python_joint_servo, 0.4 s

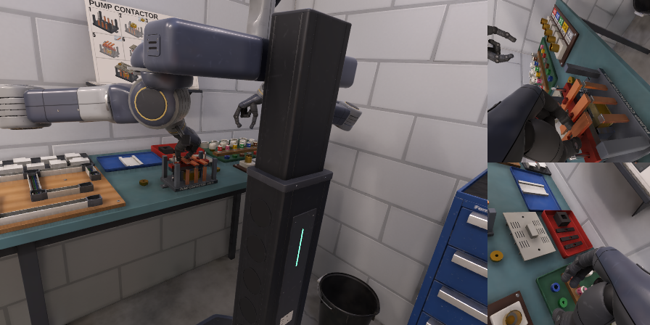R joints 89 83 -69 113 100 -76 -12, 400 -305 181, 0 0 -100, 82 58 0, 37, tips 15 21 124, 24 73 126, 6 73 125, -10 40 66, -22 39 59. L joints 45 81 -98 140 45 -59 8, 324 28 100, 49 2 -87, -5 100 0, 4, tips 15 -33 124, 16 -59 125, 7 -45 62, -10 -42 56, -22 -41 51. Torso joints 538. Base. Camera -472 450 390, 71 -63 -31, -63 -77 9
right.servo_j([1.557, 1.453, -1.196, 1.967, 1.745, -1.329, -0.210])
right.gripper.move(0.037)
right.move_thumb(0.015, 0.021, 0.124)
right.move_index(0.024, 0.073, 0.126)
right.move_middle(0.006, 0.073, 0.125)
right.move_ring(-0.010, 0.040, 0.066)
right.move_little(-0.022, 0.039, 0.059)
left.servo_j([0.785, 1.421, -1.708, 2.442, 0.783, -1.023, 0.135])
left.gripper.move(0.004)
left.move_thumb(0.015, -0.033, 0.124)
left.move_index(0.016, -0.059, 0.125)
left.move_middle(0.007, -0.045, 0.062)
left.move_ring(-0.010, -0.042, 0.056)
left.move_little(-0.022, -0.041, 0.051)
torso.move(0.538)
base.move(0.000, 0.000, 0.000)

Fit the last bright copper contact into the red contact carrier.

right.gripper.move(0.038)
right.move_thumb(0.015, 0.020, 0.125)
left.servo_j([0.791, 1.394, -1.752, 2.437, 0.733, -1.015, 0.135])
left.gripper.move(0.000)
left.move_thumb(0.016, -0.049, 0.119)
left.move_index(0.018, -0.044, 0.120)
left.move_middle(0.007, -0.044, 0.063)
left.move_ring(-0.010, -0.042, 0.057)
left.move_little(-0.021, -0.041, 0.051)
